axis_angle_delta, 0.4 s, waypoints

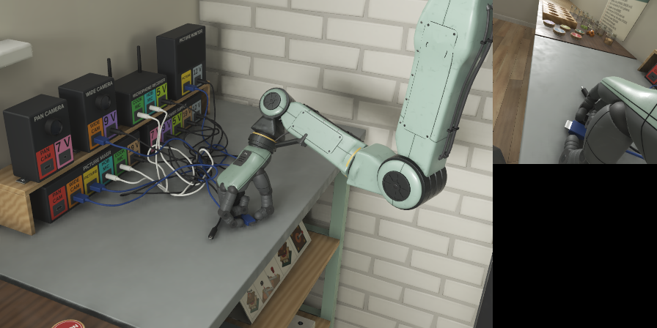R 419 17 -3, -22 13 -97, 51 86 0, 16, tips 23 31 128, 23 80 130, 8 53 89, -14 49 80. Base. Camera -47 1004 707, 39 -80 -46, -90 -45 2

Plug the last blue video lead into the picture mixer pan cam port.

position: 0.0 0.0 -0.4; rotation: 0.36 0.86 -0.36 0.2; gripper: 0.9; thumb: -0.1 0.5 0.0; index: 0.0 -0.4 0.1; middle: 0.0 0.0 0.0; ring: 0.0 0.0 -0.2
base: 0.0 0.0 0.0
